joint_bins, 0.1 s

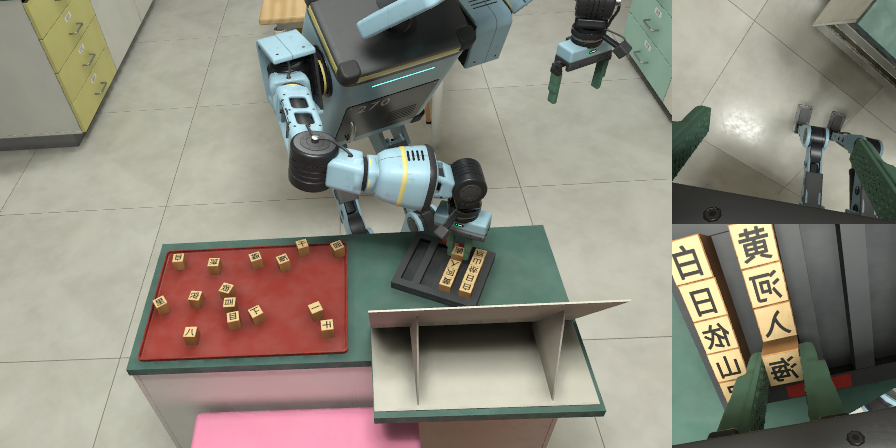R joints 127 17 -102 86 -86 80 117, 547 -57 56, -1 -1 -100, -76 -65 1, 25. L joints 16 129 33 117 128 -82 42, 413 312 282, 0 0 -100, 0 -100 0, 110. Torso joints 313. Base. Camera 1286 -592 1056, -67 23 -71, 40 91 -8

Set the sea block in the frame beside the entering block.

127 128 128 128 127 127 128 0 128 128 128 128 128 128 128 255 128 128 128 128
